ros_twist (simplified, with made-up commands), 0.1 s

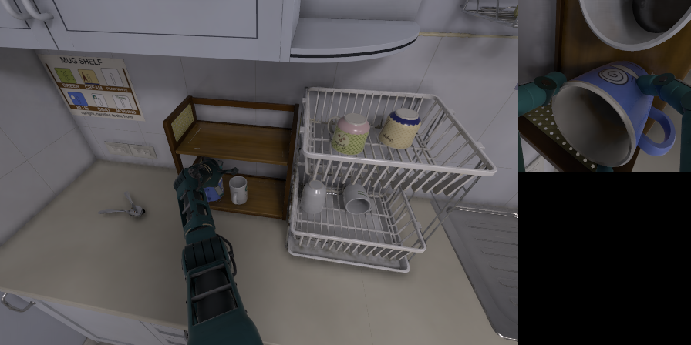R 772 159 95, 50 1 -87, -78 44 -44, 84, tips 0 -51 152, 38 22 152, -49 28 153. Base. Head -1 41. Camera 114 -2 725, 75 -2 -66, -2 -100 0

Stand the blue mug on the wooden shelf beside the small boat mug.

twist: {linear: {x: 0.000, y: 0.000, z: 0.000}, angular: {x: 0.00, y: 0.00, z: 0.00}}
gripper: {position: 0.087}
thumb: {thumb_x: 0.000, thumb_y: -0.031, thumb_z: 0.000}
index: {index_x: 0.018, index_y: 0.015, index_z: -0.005}
middle: {middle_x: -0.020, middle_y: 0.006, middle_z: -0.009}
cmd_vel: {linear: {x: 0.000, y: 0.000}, angular: {z: 0.00}}
head: {pan: 0.00, tilt: 0.00}
